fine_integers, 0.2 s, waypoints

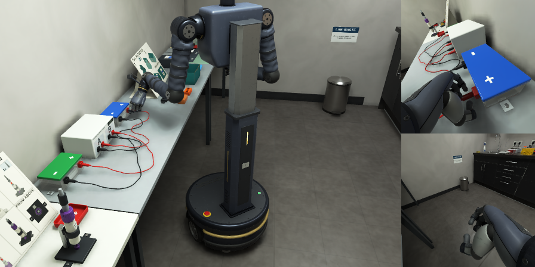R 437 -292 105, 61 -8 -79, -12 -99 1, 13, tips 17 27 106, 17 67 107, 6 43 74, -10 40 66, -22 39 59. L 371 441 31, 22 26 -94, 77 -64 0, 14, tips 17 -27 106, 17 -67 107, 7 -44 69, -10 -41 60, -22 -40 54. Base. Camera -1361 914 885, 76 -41 -50, -48 -88 -2
43654,-29227,10453,29208,-1675,9974,1292,1709,2727,10583,1743,6693,10738,644,4344,7434,-991,4045,6594,-2172,3940,5922,37124,44075,3094,-26772,-12566,-4715,1359,1696,-2673,10609,1730,-6684,10727,664,-4379,6855,-1037,-4112,5960,-2203,-4018,5402,0,0,0

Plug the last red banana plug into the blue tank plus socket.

43637,-29233,10465,29207,-1674,9974,1283,1757,2672,10587,1718,6727,10733,640,4349,7449,-995,4063,6568,-2152,3941,5926,37037,44112,3183,-26775,-12565,-4709,1281,1698,-2695,10565,1722,-6741,10712,664,-4379,7355,-1037,-4112,6260,-2203,-4018,5602,-4,0,-1
